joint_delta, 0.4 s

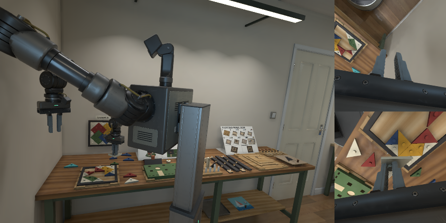R joints 96 13 -121 111 -61 -5 -93, 443 -119 968, 0 -1 -100, 99 13 0, 10. L joints 134 44 -120 127 -73 26 152, 420 300 1219, 0 0 -100, 29 96 0, 19. Torso joints 864. Base. Camera -300 767 1434, 39 -91 -14, -91 -41 8

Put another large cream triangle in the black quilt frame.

R419387438428567439138490 L505498499499501504500500 T497 B500500500
